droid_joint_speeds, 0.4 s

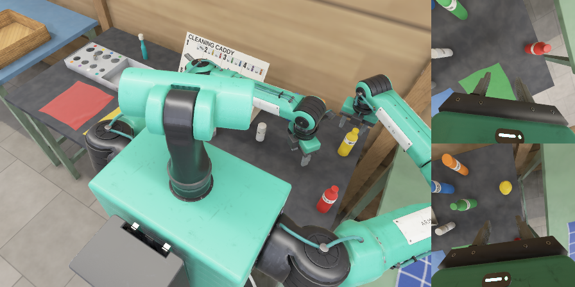R joints 84 42 -82 94 -103 88 -127, 667 -234 235, 18 -1 -98, -4 -100 0, 56. L joints 81 4 -82 102 76 -95 56, 468 -123 227, 9 -8 -99, -64 -77 0, 56. Torso joints 685. Base. Camera -149 -181 1008, 52 32 -79, 53 -85 0

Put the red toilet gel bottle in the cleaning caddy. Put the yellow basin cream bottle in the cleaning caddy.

[-0.06, -0.12, -0.03, -0.43, -0.11, -0.20, -0.26, 0.49, 0.00, -0.47, -0.12, -0.51, -0.10, 0.17, -0.26, 0.50, 0.003, 0.000, 0.000, 0.000]
